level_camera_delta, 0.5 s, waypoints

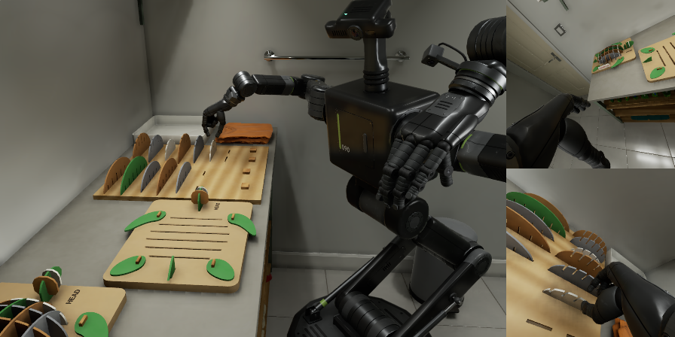R -155 466 1489, -9 100 2, -98 -9 17, 10, tips 15 30 124, 15 64 125, 6 44 75, -10 40 66, -21 39 60. L 233 252 543, 0 100 0, 90 0 43, 96, tips 15 12 123, 21 -106 124, 4 -106 125, -13 -107 122, -28 -104 102. Base. Camera 1362, 0 38 93, 100 1 0

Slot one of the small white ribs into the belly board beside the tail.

R499508499500500500496t499504500i500495500m501500500r500500501l500500499 L500500500500500500500 B500500500
